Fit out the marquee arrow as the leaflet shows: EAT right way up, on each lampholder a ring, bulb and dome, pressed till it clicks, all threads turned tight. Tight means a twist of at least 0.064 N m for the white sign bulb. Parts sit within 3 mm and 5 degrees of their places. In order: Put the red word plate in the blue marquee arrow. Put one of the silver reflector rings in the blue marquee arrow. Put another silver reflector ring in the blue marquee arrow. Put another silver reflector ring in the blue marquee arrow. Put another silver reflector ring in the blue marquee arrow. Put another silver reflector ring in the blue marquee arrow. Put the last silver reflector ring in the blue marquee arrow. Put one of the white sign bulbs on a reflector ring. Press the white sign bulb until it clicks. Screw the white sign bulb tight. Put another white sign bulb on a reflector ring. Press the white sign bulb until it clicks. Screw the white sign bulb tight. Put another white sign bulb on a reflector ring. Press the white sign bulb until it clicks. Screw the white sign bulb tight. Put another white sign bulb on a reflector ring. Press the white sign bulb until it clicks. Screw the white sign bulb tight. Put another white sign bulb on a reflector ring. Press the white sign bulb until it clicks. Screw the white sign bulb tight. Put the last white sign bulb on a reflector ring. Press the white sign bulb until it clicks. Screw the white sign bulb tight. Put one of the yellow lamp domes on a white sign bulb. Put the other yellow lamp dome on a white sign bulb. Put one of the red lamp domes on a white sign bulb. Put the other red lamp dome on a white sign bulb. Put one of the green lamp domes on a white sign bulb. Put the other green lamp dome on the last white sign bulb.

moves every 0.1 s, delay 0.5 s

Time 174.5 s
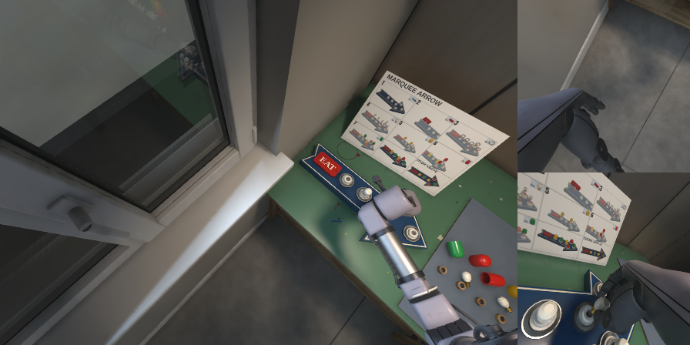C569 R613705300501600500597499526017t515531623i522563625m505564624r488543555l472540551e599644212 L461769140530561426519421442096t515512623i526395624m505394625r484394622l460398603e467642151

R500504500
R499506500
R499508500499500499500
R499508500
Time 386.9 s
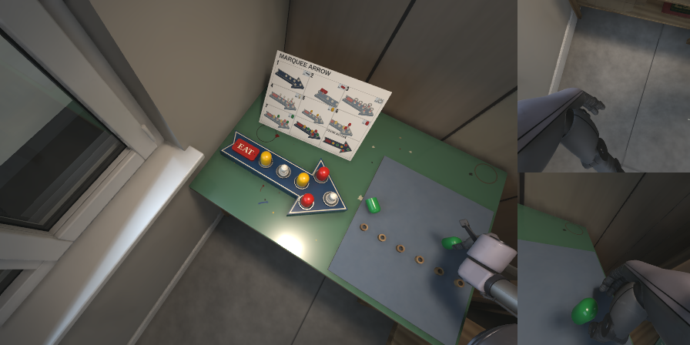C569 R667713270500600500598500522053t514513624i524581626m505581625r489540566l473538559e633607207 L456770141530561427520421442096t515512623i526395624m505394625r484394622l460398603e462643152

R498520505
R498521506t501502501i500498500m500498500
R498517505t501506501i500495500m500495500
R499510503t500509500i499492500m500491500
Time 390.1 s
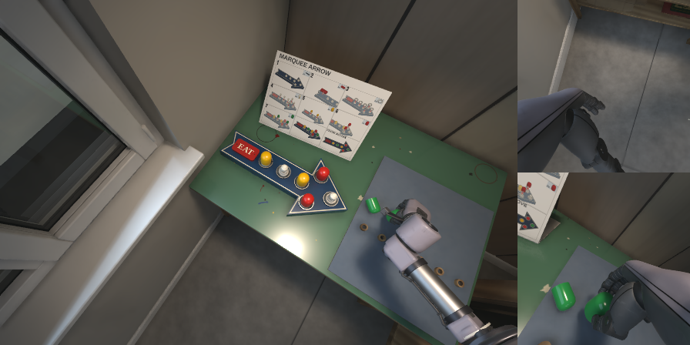C569 R609707293500600500569500572033t515523624i523571625m505572625r488543556l472540551e609633199 L457770141530561427520421442096t515512623i526395624m505394625r484394622l460398603e462644152

R453492517500486501500
R459493515500488501500
R469497512500491500500t503520495
R481501507500495500500
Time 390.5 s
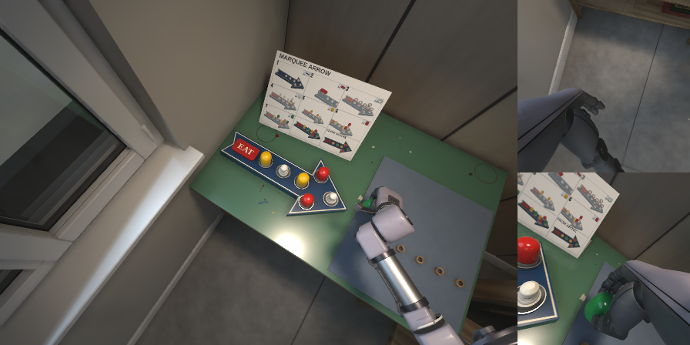C569 R587703301500600500552500585033t515523624i523571625m505572625r488543556l472540551e591645200 L457770141530561427520421442096t515512623i526395624m505394625r484394622l460398603e462644152

R492503503501498501500
R499502501501499501500
R500502500
R500501500
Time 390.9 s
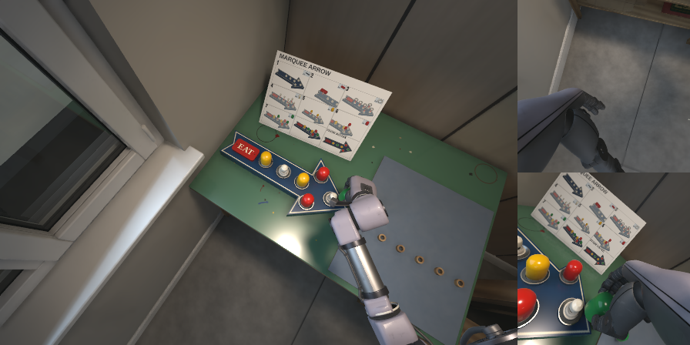C569 R567699309500600500535500594033t515523624i523571625m505572625r488543556l472540551e571652205 L457770141530561427520421442096t515512623i526395624m505394625r484394622l460398603e462644152

hold
hold
R500506500
R500512499499500500500
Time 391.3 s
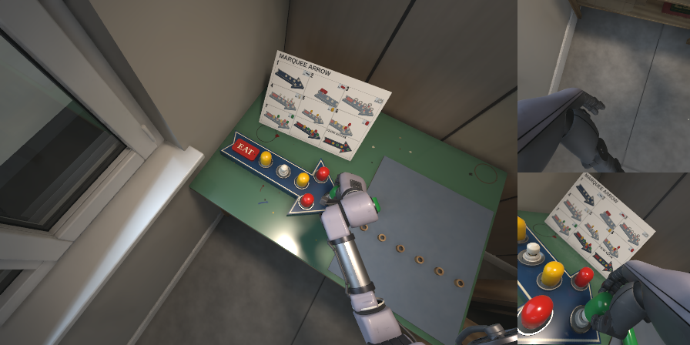C569 R562700311499600501530500595033t516523624i523571625m505572625r488543556l472540551e565653206 L457770141530561427520421442096t515512623i526395624m505394625r484394622l460398603e462644152

R500518499
R500521500
R499519501
R499516500
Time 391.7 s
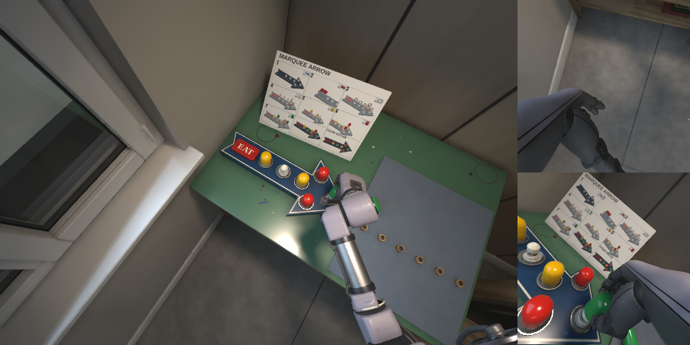C569 R562700311499600501530500596033t516523624i523571625m505572625r488543556l472540551e566653206 L457770141530561427520421442096t515512623i526395624m505394625r484394622l460398603e462644152

R500512499500500501500t501521494
R501510498
R501508497
R500507496t501522494i499490498
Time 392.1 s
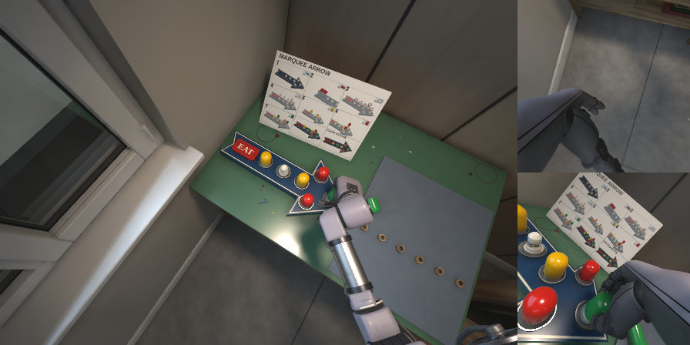C569 R562708310499600500530501596033t516523624i523571625m505572625r488543556l472540551e565653207 L457770141530561427520421442096t515512623i526395624m505394625r484394622l460398603e462644152

R500509494t502525492i499488497m500487496
R500511493t502528491i499486497m500485496
R501512492t503529490i499486496m500485495
R501513492t503530490
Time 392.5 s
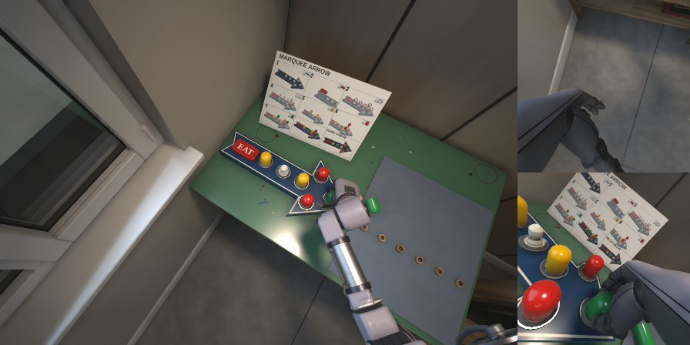C569 R562713311499600500530501596033t515523624i523571625m505572624r488543556l472540551e565653207 L457770141530561427520421442096t515512623i526395624m505394625r484394622l460398603e462643152

Ri499485496
hold
R501512492
hold
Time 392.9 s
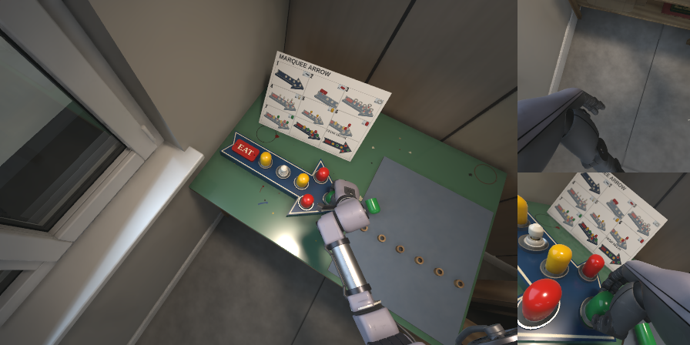C569 R562714310498600501530499596032t515524623i523571625m505572624r488543556l472540551e565653206 L457771141530561427520421442096t515512623i526395624m505394625r484394622l460398603e462644152

hold
R501510493
R500507494
R500503497
R500500499
R500497500
R500496500
R500496501
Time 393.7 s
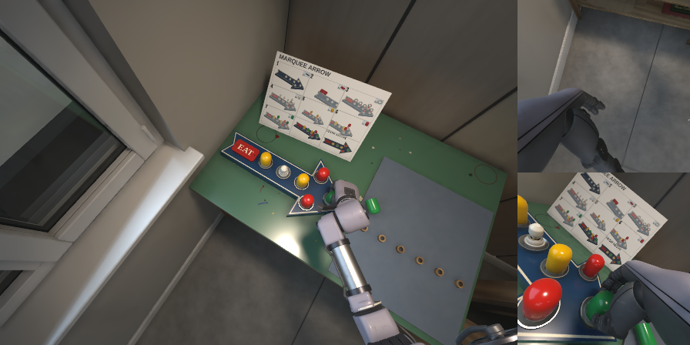C569 R562714310498600501529499596032t515525623i523571625m505572624r488543556l472540551e565653206 L457771141530561427520421442096t515512623i526395624m505394625r484394622l460398603e462644152

hold
hold
hold
R500498501t501515496i499492499m500492498
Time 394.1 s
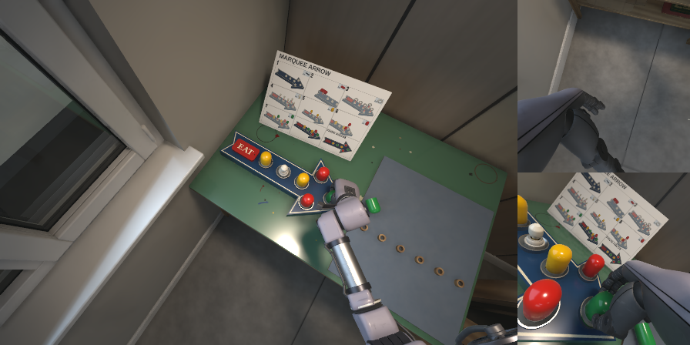C569 R562713310498600500530501596032t515525624i523571625m505573625r488543556l472540551e565653207 L456770141530561427520421442096t515512623i526395624m505394625r484394622l460398603e462643152

R500500501t500501500i500500501m500499500
Rt500499500i500501500m500501500
R500500500
Ri500501500m500501500
Rt500500499i500502500m500501500
Rt500496500i501505500m500505500
Rt500490500i501508500m500509500r500498505l500499504
Rm500507500r500497506l501497505
Rt500495500i500503500m500503500r500498508l501498506
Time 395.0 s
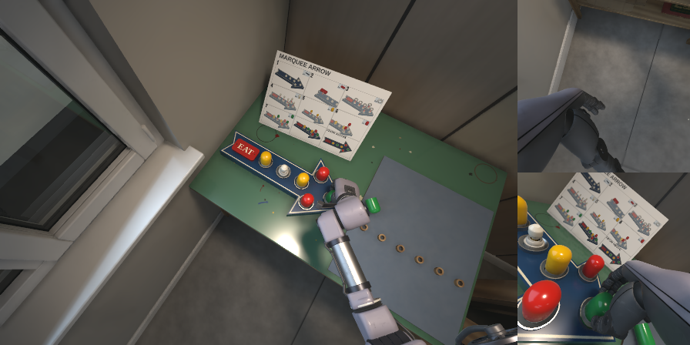C569 R561713311498600500530501595037t515522624i523573625m505575625r488543556l472540551e565653207 L457770141530561427520421442096t515512623i526395624m505394625r484394622l460398603e462643152

Rm500499500l500499505
R500493500m500498500r500500504
R500484500l500500502
R501475499499499499500
R502471499499497498500
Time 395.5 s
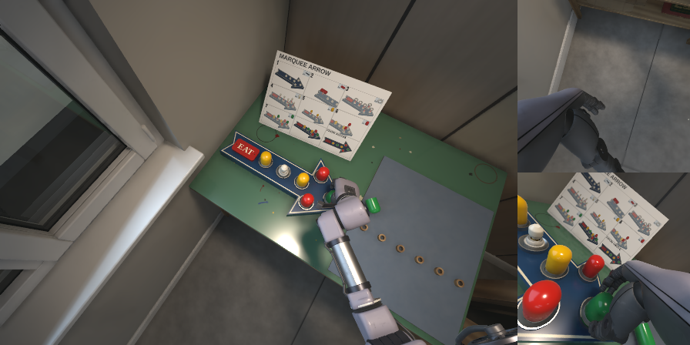C569 R561713311498600500530501596053t515513624i524581625m505582625r489540561l473538555e565653207 L457770141530561427520421442096t515512623i526395624m505394625r484394622l460398603e462643152

R504475499499492497500
R507483498498488496500
R509490497498485495500
R510494496498483495500
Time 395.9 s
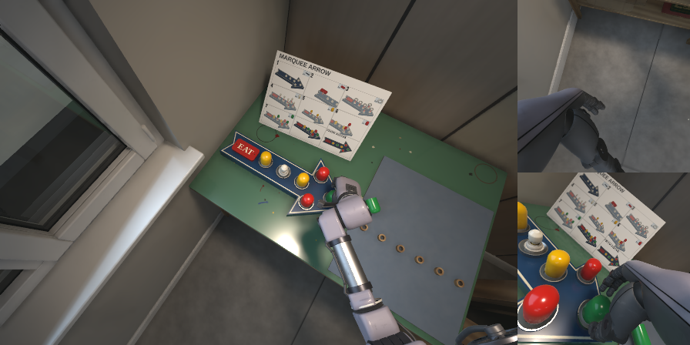C569 R562708310499600499530501596053t515513624i524581625m505581625r489540566l473538559e565653207 L457770141530561427520421442096t515512623i526395624m505394625r484394622l460398603e462643152

R510496496498482494500
R511497496498482494500
R510498496498482494500
R510499496499482494500
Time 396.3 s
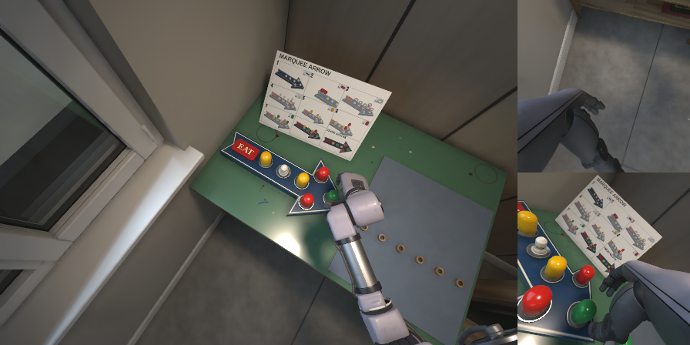C569 R564699310504600498516502599053t515513624i524581625m505581625r489540566l473538559e569652206 L457770141530561427520421443096t515512623i526395624m505394625r484394622l460398603e462644152

R510500496499482493500
R511502495499482493500
R510502496500482494500
R511503495501482494500
